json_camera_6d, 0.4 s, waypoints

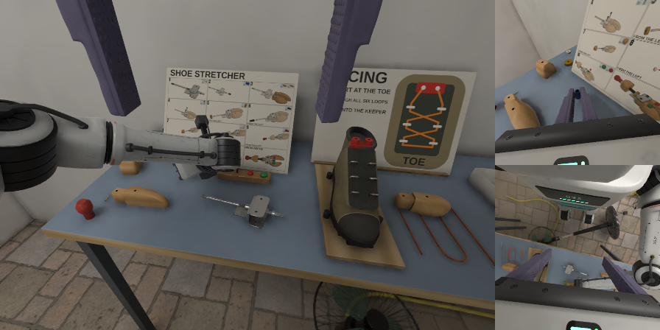R -17 -46 148, 0 81 58, -100 -4 6, 128. L -189 2 661, -56 9 82, 74 -39 55, 15. Base. Head 4 36. Camera 425, 0 -81 -58
{"right": {"position": [-0.017, -0.046, 0.148], "rotation": [-0.075, 0.580, -0.811, -0.997, -0.045, 0.060], "gripper": 0.128}, "left": {"position": [-0.189, 0.002, 0.661], "rotation": [-0.371, -0.916, -0.152, 0.741, -0.391, 0.546], "gripper": 0.015}, "base": [0.000, 0.000, 0.000], "head": [0.076, 0.620]}

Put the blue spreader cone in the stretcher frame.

{"right": {"position": [-0.016, -0.046, 0.147], "rotation": [-0.075, 0.580, -0.811, -0.997, -0.045, 0.060], "gripper": 0.128}, "left": {"position": [-0.133, -0.012, 0.601], "rotation": [-0.670, -0.723, 0.170, 0.649, -0.458, 0.608], "gripper": 0.000}, "base": [0.000, 0.000, 0.000], "head": [0.076, 0.620]}
